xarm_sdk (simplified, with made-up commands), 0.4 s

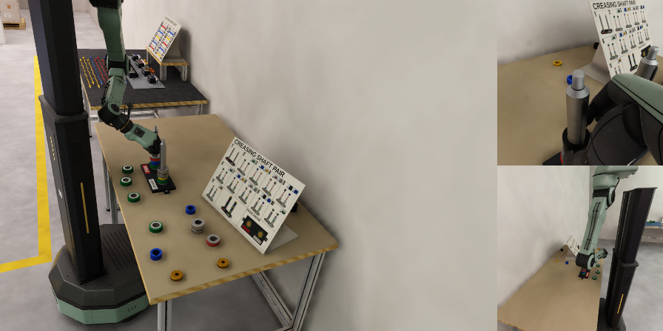R 212 -130 124, 47 25 -85, 45 -89 -1, 20, tips 20 29 148, 20 81 150, 8 54 75, -13 52 67. Base. Camera -447 -1470 947, 59 63 -51, 77 -62 13
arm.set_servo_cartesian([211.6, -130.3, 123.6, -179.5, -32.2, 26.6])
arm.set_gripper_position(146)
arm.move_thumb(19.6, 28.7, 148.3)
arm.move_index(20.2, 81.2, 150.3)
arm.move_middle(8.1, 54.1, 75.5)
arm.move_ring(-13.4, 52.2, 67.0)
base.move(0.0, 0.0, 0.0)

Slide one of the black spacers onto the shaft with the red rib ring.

arm.set_servo_cartesian([211.2, -128.8, 106.8, -179.4, -31.7, 26.5])
arm.set_gripper_position(37)
arm.move_thumb(22.2, 47.0, 143.8)
arm.move_index(23.5, 62.3, 145.1)
arm.move_middle(8.1, 53.3, 76.1)
arm.move_ring(-13.4, 52.3, 67.1)
